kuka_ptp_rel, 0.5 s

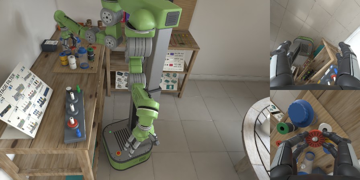R joints 51 -4 78 33 66 -160 -9, 330 -537 196, -17 8 -98, 88 46 -12, 35, tips 19 -24 146, 18 27 145, -18 28 146, -18 -27 146. L joints 73 -42 94 66 107 163 -134, 180 510 222, 0 0 -100, 98 20 0, 126, tips 18 74 147, 18 -74 147, -18 -74 147, -18 74 147. Torso joints 838. Base. Camera 431 861 965, -35 -65 -68, -91 41 8

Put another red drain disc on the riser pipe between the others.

R: PTP_REL {A1 -14.73, A2 -1.30, A3 0.45, A4 -1.17, A5 -4.29, A6 7.62, A7 8.50}
R: GRIP(20.7)
R: SET_index({index_x 2.0, index_y -0.3, index_z 0.7})
R: SET_middle({middle_x 1.0, middle_y -0.1, middle_z 0.6})
R: SET_ring({ring_x 2.0, ring_y 0.1, ring_z -0.1})
L: PTP_REL {A1 0.03, A2 -0.08, A3 0.03, A4 0.06, A5 0.00, A6 0.00, A7 -0.03}
